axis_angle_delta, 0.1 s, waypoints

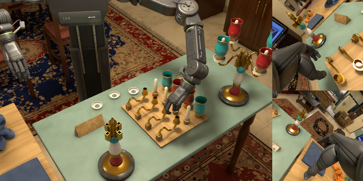R 483 -199 393, 0 0 -100, 87 50 0, 81, tips 13 -10 103, 18 89 104, 3 90 105, -11 90 102, -24 88 86. L 522 386 168, 0 0 -100, -50 86 0, 39, tips 12 -14 104, 20 -65 105, 5 -65 105, -8 -34 55, -18 -33 50. Base. Camera 1412 151 1090, -74 6 -67, 9 100 -1

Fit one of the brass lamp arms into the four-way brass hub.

right position: 0.0 0.0 0.0; rotation: -0.24 0.04 -0.97 0.3; thumb: 0.0 0.0 0.0; index: 0.0 0.0 0.0
left position: -1.6 2.8 -4.6; rotation: 0.68 0.01 0.73 0.7; gripper: 3.9; thumb: 0.0 0.0 0.0; index: 0.0 0.0 0.0; middle: -0.1 -0.1 0.0; ring: 0.0 0.0 0.0; little: 0.0 0.0 0.0
base: 0.0 0.0 -0.1
